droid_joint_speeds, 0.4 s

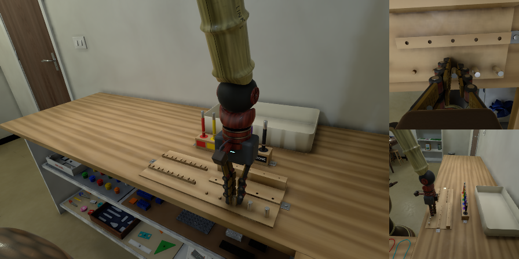R joints 17 30 38 91 0 20 -7, 535 -153 25, 1 0 -100, -19 -98 0, 11. Torso joints 293. Base. Camera 100 -235 436, 83 35 -44, 36 -93 -7

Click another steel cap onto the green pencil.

[0.00, -0.17, -0.05, 0.10, 0.00, 0.12, 0.00, 1.00, 0.000, 0.000, 0.000, 0.000]
